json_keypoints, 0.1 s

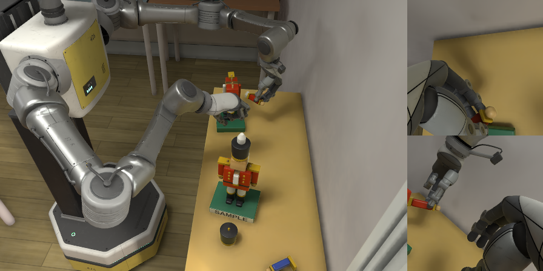R 601 -26 189, 23 27 -94, 84 43 32, 38, tips 14 24 134, 26 78 135, 7 78 135, -11 43 71. L 678 158 139, -43 -26 -87, -59 -65 48, 14, tips 16 -35 135, 25 -64 136, 7 -65 135, -11 -47 60. Base. Camera 689 -834 899, -16 70 -70, 98 21 -1
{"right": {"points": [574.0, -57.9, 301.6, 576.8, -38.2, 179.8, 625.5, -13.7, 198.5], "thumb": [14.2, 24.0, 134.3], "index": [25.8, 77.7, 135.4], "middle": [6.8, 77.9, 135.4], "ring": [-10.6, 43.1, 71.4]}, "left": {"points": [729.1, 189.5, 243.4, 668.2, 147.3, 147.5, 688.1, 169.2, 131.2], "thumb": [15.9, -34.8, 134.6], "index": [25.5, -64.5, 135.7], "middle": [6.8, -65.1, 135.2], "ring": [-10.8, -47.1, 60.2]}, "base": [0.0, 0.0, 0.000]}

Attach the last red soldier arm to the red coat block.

{"right": {"points": [566.3, -49.5, 300.3, 579.5, -22.4, 180.6, 622.2, 6.7, 205.7], "thumb": [13.8, 23.9, 134.3], "index": [25.8, 77.6, 135.4], "middle": [6.8, 78.2, 135.3], "ring": [-10.6, 43.1, 71.5]}, "left": {"points": [730.3, 177.1, 248.3, 669.5, 124.5, 158.6, 679.0, 137.5, 146.8], "thumb": [16.0, -46.9, 131.2], "index": [24.1, -58.5, 134.0], "middle": [6.8, -58.6, 132.5], "ring": [-10.8, -46.5, 60.3]}}
